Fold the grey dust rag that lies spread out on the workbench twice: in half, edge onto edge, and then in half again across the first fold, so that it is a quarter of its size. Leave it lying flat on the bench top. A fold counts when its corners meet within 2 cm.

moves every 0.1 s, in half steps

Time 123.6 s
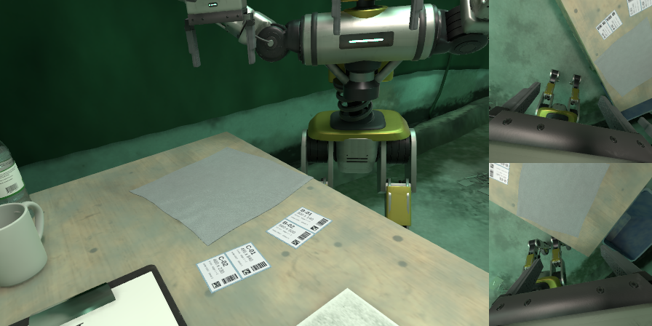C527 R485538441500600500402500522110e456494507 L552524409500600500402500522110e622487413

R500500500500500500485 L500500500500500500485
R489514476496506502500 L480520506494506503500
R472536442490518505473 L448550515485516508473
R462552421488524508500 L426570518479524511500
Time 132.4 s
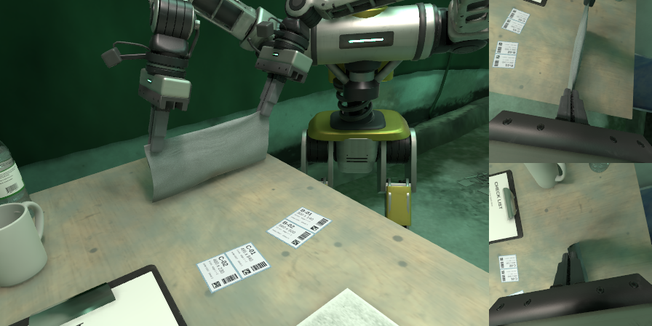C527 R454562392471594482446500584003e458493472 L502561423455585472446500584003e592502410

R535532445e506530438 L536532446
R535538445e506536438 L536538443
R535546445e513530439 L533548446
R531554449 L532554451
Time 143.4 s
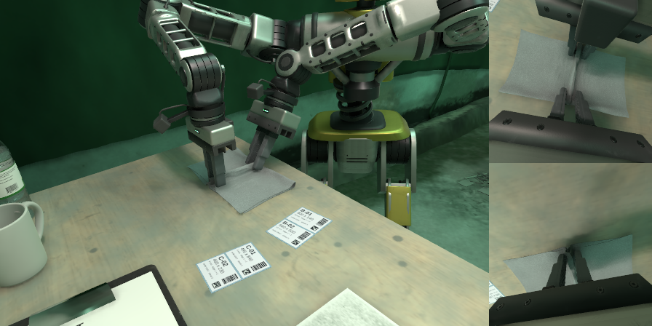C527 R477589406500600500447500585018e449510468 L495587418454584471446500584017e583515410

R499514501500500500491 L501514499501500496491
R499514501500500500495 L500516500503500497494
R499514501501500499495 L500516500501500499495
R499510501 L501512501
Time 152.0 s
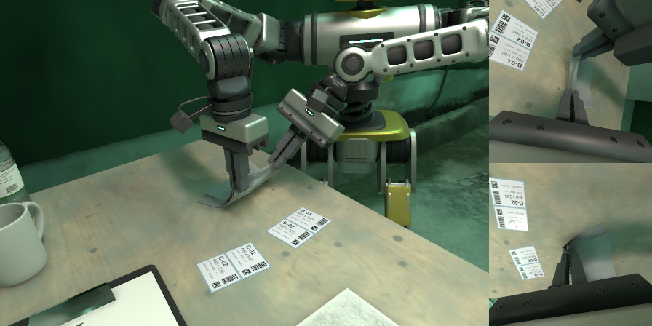C527 R490580382500600500429500571007e464506448 L505578397434575491438453562003e612526395

R509528473e510524471 L510528474
R508526477e503528479 L509526478
R504522484e501526484 L506522484
R501514490e498522490 L504514490
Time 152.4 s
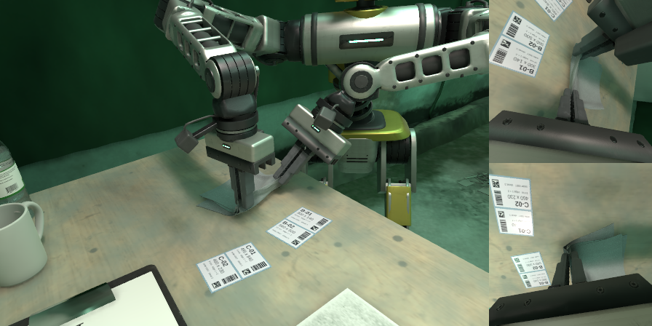C527 R491585378500600500429500571007e465511443 L507583393434575491438453562003e614530395

Re498510496
R500500497
L500500500
hold
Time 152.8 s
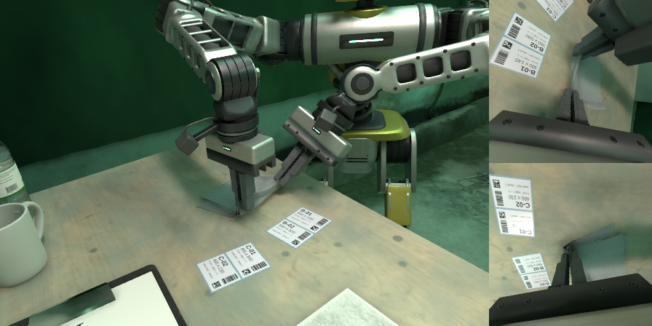C527 R492585377500600500429500571007e465513442 L507584392434575491437453562003e614530395

R500500500500500500508 L500500500500500500512
R503500497497500497500 L503498497
R507498493495500493524 L508494494500500500523
R511496491494500492500 L511492488
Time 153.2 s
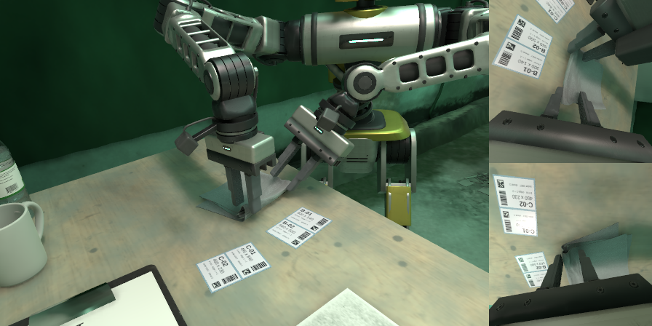C527 R493585376503600498429504571031e465513443 L508583392434575491437453562031e615530394

R512494490493500493509 L512492487500500500510
R511480491493500493500 L512478492497500497500
R505460494494500495513 L511458500493502493509
R497448503499504499500 L515444511487504488500
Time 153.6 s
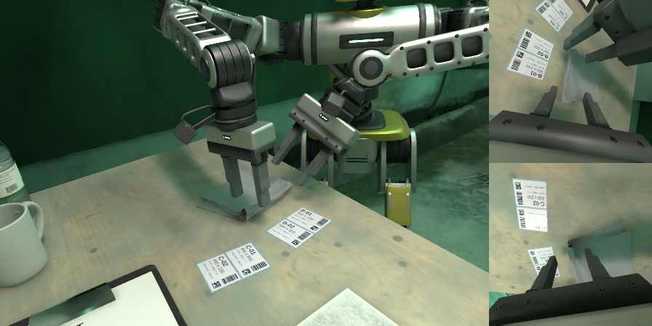C527 R494580375507600493430510570053e464512444 L510578390436576489437456564050e617527395

R488446513503508503514 L519444526483506486508
R479446519507510507500 L523446540481508485500
R474448525509512508503 L524450547481510485500
R478458521509510508500 L521460539484510488500
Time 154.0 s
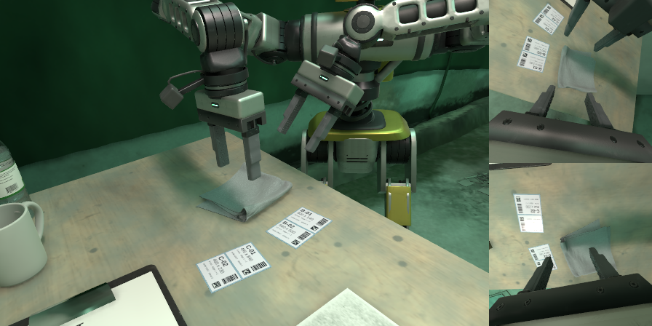C527 R490567379502600497435503576070e464506448 L516565399444581481437474574058e617514397

R486472515506506505500 L515474528488506492500
R493488507 L508486515494504495500
R497496503503500500500 L502496504497502497503
L500500500
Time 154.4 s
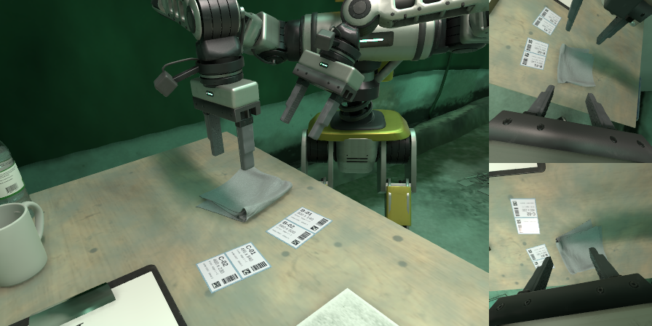C527 R488565381500600500436500577070e464504449 L517563402446582478438480576061e617510399

hold
hold
hold
R489510506499516501493
R475518512499530501485e481510515
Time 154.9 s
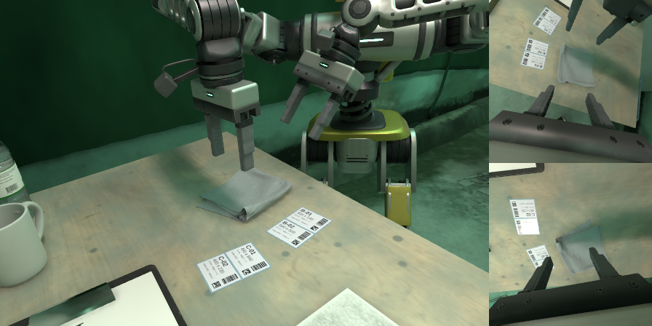C527 R488566381500600500440500580064e464504449 L518563402446582479438480576061e617510399

R469520515500534500500
R471520517501534499493
R471520517500534500500
R472520515500532500492
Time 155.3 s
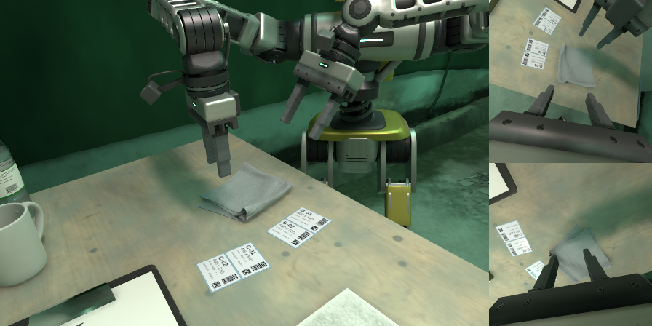C527 R482569384500600500460500592048e460506453 L517563402446582479438480576061e617510399

R471522514500532500500
R472522515500532500496
R472526515500532500500
R472532515500530500496
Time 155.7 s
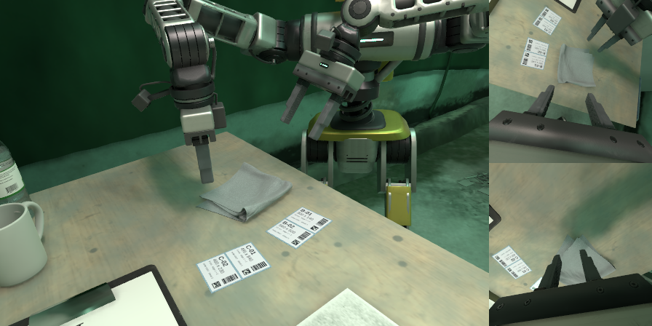C527 R476574387500600500483500599036e457507456 L517563402446582479438480576061e617510399

R474538514500528500500
R475538512500526500500
R483528509500518500500
R489518506500512500500
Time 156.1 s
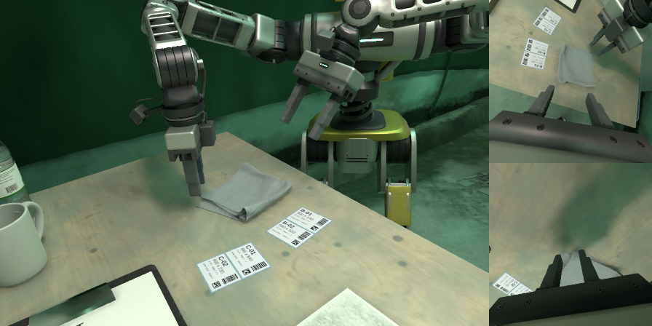C527 R470583390500600500505500600032e454509459 L517563402446582479438480576061e617510399

R494510503
hold
hold
hold
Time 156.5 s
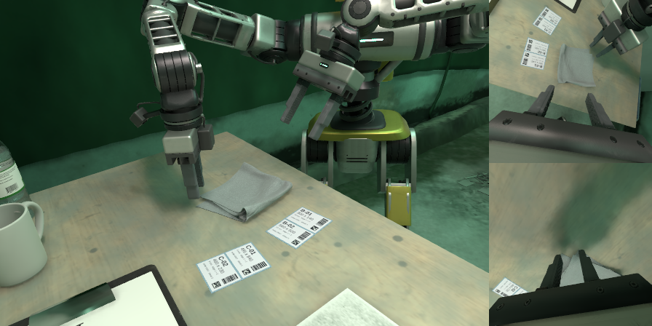C527 R469584391500600500508500600032e454510459 L517563402446582479438480576061e617510399

R500512500
R500526500
R500526500
R501518499
